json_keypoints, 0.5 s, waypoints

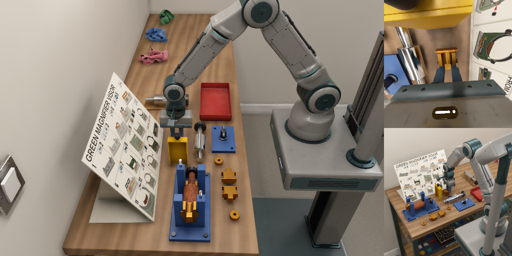R 536 43 892, 0 0 -100, 100 1 0, 16. Base. Camera 432 913 1684, 4 -76 -65, -100 -4 -2
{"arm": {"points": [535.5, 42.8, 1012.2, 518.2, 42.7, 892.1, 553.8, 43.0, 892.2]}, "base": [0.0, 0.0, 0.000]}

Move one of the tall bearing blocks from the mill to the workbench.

{"arm": {"points": [536.6, 42.3, 1011.1, 510.9, 42.6, 891.2, 561.4, 43.1, 891.0]}, "base": [-0.1, 0.0, 0.000]}
